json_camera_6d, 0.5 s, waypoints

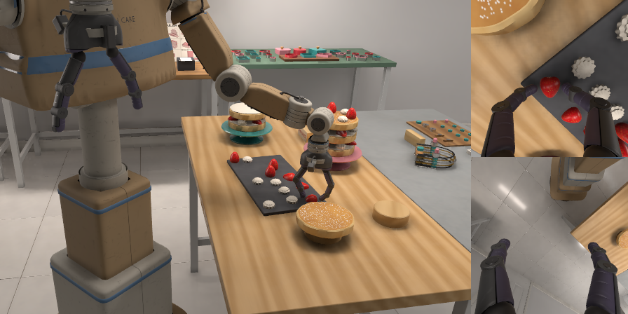R -211 -72 707, -3 92 40, 61 -30 73, 126, tips 0 -74 146, 0 74 147. L 232 114 1362, -3 92 40, -95 -16 28, 40, tips 0 29 146, 0 -28 146. Base. Camera 1522, 3 -92 -40
{"right": {"position": [-0.211, -0.072, 0.707], "rotation": [-0.792, -0.266, 0.550, 0.610, -0.298, 0.734], "gripper": 0.126, "thumb": [0.000, -0.074, 0.146], "index": [0.000, 0.074, 0.147]}, "left": {"position": [0.232, 0.114, 1.362], "rotation": [-0.323, 0.372, -0.870, -0.946, -0.155, 0.285], "gripper": 0.040, "thumb": [0.000, 0.029, 0.146], "index": [0.000, -0.028, 0.146]}, "base": [0.000, 0.000, 0.000]}

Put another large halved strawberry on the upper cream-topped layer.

{"right": {"position": [-0.211, -0.072, 0.707], "rotation": [-0.792, -0.268, 0.549, 0.610, -0.298, 0.734], "gripper": 0.126, "thumb": [0.000, -0.074, 0.146], "index": [0.000, 0.074, 0.147]}, "left": {"position": [0.232, 0.119, 1.363], "rotation": [-0.323, 0.365, -0.873, -0.946, -0.153, 0.286], "gripper": 0.015, "thumb": [0.000, 0.020, 0.146], "index": [0.000, -0.021, 0.146]}, "base": [0.000, 0.000, 0.000]}
